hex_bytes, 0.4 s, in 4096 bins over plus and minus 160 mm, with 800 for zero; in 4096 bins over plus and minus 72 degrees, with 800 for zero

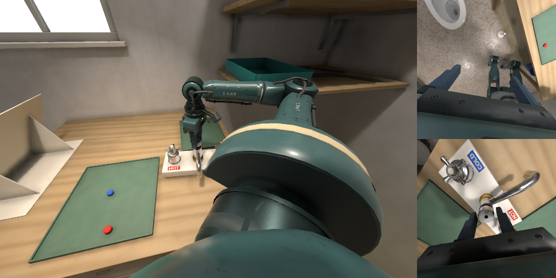R -46 349 433, 0 100 0, -32 0 -95, 42. L -380 142 -194, 0 100 0, 49 0 87, 110. Base. Head -61 38. Camera 1305, 0 61 79, 100 0 0

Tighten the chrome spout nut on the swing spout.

8008008008007FF805FFF800800800800800800000800800800800800
